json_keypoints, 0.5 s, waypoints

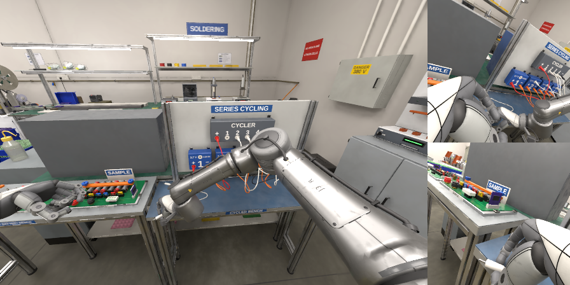R 592 196 761, 4 40 -92, 82 50 26, 3, tips 17 37 122, 19 65 124, 7 47 80, -11 44 71. L 441 339 1022, -11 -88 -47, -99 8 9, 11, tips 17 -31 122, 18 -70 123, 7 -47 80, -11 -43 71. Base. Camera 146 -4 1340, 90 -7 -44, -8 -100 0
{"right": {"points": [586.5, 148.3, 870.9, 582.2, 190.1, 757.8, 601.4, 201.8, 763.8], "thumb": [17.4, 36.6, 122.1], "index": [18.6, 65.5, 124.0], "middle": [6.8, 46.8, 80.0], "ring": [-10.7, 43.7, 71.0]}, "left": {"points": [454.6, 444.6, 1077.9, 425.7, 340.6, 1023.3, 456.3, 338.0, 1020.6], "thumb": [16.6, -31.5, 121.9], "index": [17.8, -70.3, 123.4], "middle": [6.8, -46.7, 80.4], "ring": [-10.8, -43.3, 71.2]}, "base": [0.0, 0.0, 0.000]}

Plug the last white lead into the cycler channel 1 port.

{"right": {"points": [586.6, 148.3, 868.8, 583.4, 190.7, 756.2, 600.0, 200.9, 761.3], "thumb": [19.7, 61.6, 111.6], "index": [23.3, 41.8, 110.2], "middle": [6.8, 46.8, 76.1], "ring": [-10.7, 43.7, 68.0]}, "left": {"points": [454.7, 444.5, 1078.2, 425.9, 340.5, 1023.5, 456.2, 338.0, 1020.9], "thumb": [16.4, -31.6, 121.7], "index": [17.6, -70.0, 123.2], "middle": [6.8, -46.8, 80.7], "ring": [-10.8, -43.2, 71.3]}, "base": [0.1, 0.0, 0.000]}
